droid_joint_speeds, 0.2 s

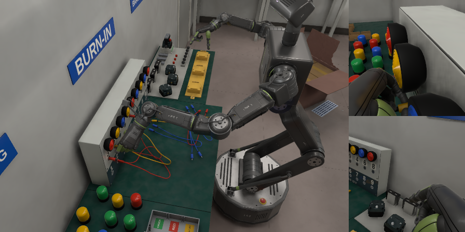R joints -4 71 16 110 106 -52 -2, 444 -324 236, 13 55 -83, 92 25 31, 72, tips 15 -12 123, 16 105 124, 6 44 75, -10 40 66, -21 39 60. L joints 64 39 -55 56 17 -72 121, 690 484 139, 60 3 -80, 3 -100 -1, 0, tips 16 -37 106, 18 -58 109, 7 -45 63, -10 -43 56, -22 -42 51. Torso joints 403. Base. Camera 302 1200 1030, 14 -73 -67, -98 -20 1

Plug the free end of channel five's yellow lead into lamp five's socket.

[-0.01, 0.00, 0.01, 0.00, 0.00, 0.00, 0.00, 0.30, 0.001, 0.024, 0.005, -0.001, -0.026, 0.003, 0.000, 0.000, 0.000, 0.000, 0.000, 0.000, 0.000, 0.000, 0.000, -0.05, 0.06, 0.01, 0.08, -0.02, -0.05, 0.04, 1.00, -0.008, -0.004, 0.003, 0.000, 0.000, 0.000, 0.000, 0.000, 0.000, 0.000, 0.000, 0.000, 0.000, 0.000, 0.000, 0.000, 0.000, 0.000, 0.00]
